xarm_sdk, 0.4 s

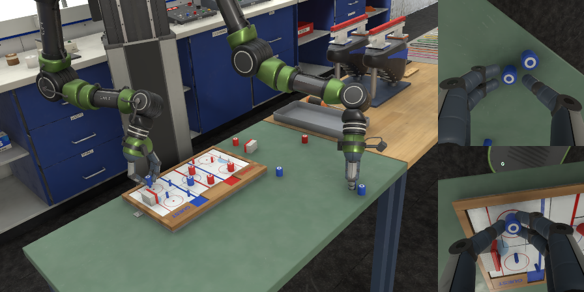R 273 -87 52, -4 8 -100, -43 90 9, 10, tips 0 -14 145, 12 14 146, -12 12 146. L 519 467 30, -5 4 -100, 82 -57 -6, 31, tips 0 24 145, 12 -24 147, -12 -24 147. Base. Camera 1386 -126 693, -86 21 -46, 29 95 -10
right.set_servo_cartesian([272.8, -87.0, 52.4, 174.7, 0.0, -154.4])
right.set_gripper_position(69)
right.move_thumb(0.0, -14.1, 145.1)
right.move_index(11.5, 14.2, 146.3)
right.move_middle(-11.5, 12.3, 146.5)
left.set_servo_cartesian([518.9, 466.7, 30.1, -176.3, -0.1, 55.2])
left.set_gripper_position(208)
left.move_thumb(0.0, 24.3, 145.4)
left.move_index(11.5, -23.6, 146.7)
left.move_middle(-11.5, -23.8, 146.8)
base.move(0.0, 0.0, 0.0)

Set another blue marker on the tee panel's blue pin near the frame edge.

right.set_servo_cartesian([272.6, -86.8, 41.9, 174.7, 0.0, -154.4])
right.set_gripper_position(0)
right.move_thumb(0.0, -2.1, 140.3)
right.move_index(11.5, 2.7, 141.6)
right.move_middle(-11.5, 2.4, 142.6)
left.set_servo_cartesian([519.3, 466.9, 24.4, -176.3, -0.2, 55.2])
left.set_gripper_position(209)
left.move_thumb(0.0, 24.2, 145.3)
left.move_index(11.5, -24.1, 146.6)
left.move_middle(-11.5, -23.9, 146.7)
